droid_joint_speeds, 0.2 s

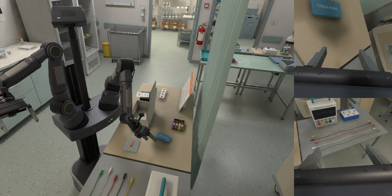R joints 73 -29 -13 117 52 77 68, 235 -448 1227, 85 3 -53, 11 -99 12, 110. L joints -33 54 -8 100 -76 51 1, 537 99 935, 49 44 -76, 85 -5 52, 78. Torso joints 562. Base. Camera 1036 -528 1771, -55 64 -55, 75 66 3

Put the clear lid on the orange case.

[0.00, 0.00, 0.00, 0.00, 0.00, 0.00, 0.00, 0.00, 0.01, -0.07, 0.20, 0.23, -0.03, -0.06, -1.03, 0.29, 0.000, 0.000, 0.000, 0.00]
